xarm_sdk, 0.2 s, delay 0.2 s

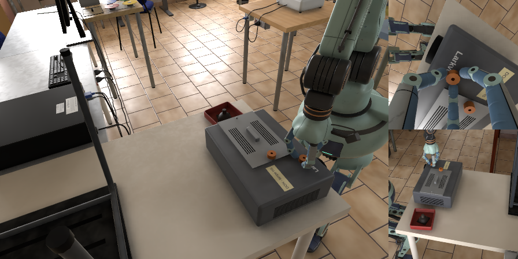R 313 59 120, 0 0 -100, 94 -35 0, 26, tips 0 -21 147, 18 11 147, -19 11 147. Base. Camera 825 254 664, -46 -60 -65, -74 67 -9
arm.set_servo_cartesian([312.6, 59.1, 119.9, 179.8, 0.0, 69.5])
arm.set_gripper_position(158)
arm.move_thumb(0.0, -20.7, 146.7)
arm.move_index(18.4, 10.5, 146.8)
arm.move_middle(-18.7, 10.9, 146.5)
base.move(0.0, 0.0, 0.0)

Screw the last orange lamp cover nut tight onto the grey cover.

arm.set_servo_cartesian([312.6, 59.1, 120.1, 179.8, 0.0, 69.5])
arm.set_gripper_position(34)
arm.move_thumb(0.0, -13.1, 144.1)
arm.move_index(9.2, 5.1, 143.3)
arm.move_middle(-10.0, 5.6, 142.9)
